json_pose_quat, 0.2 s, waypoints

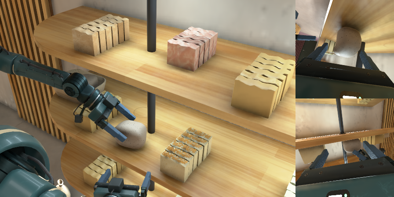R 382 -222 976, 91 36 -20, -38 92 -11, 110. L 506 -125 1028, 27 -72 -64, 93 38 -3, 101. Camera -114 -639 1653, 69 48 -54, 57 -82 0
{"right": {"position": [0.382, -0.222, 0.976], "rotation": [0.628, -0.186, 0.751, 0.083], "gripper": 0.110}, "left": {"position": [0.506, -0.125, 1.028], "rotation": [0.344, 0.501, 0.754, -0.247], "gripper": 0.101}}

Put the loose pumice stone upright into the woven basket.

{"right": {"position": [0.382, -0.223, 0.977], "rotation": [0.623, -0.185, 0.755, 0.084]}, "left": {"position": [0.512, -0.134, 1.026], "rotation": [0.350, 0.503, 0.750, -0.248]}}
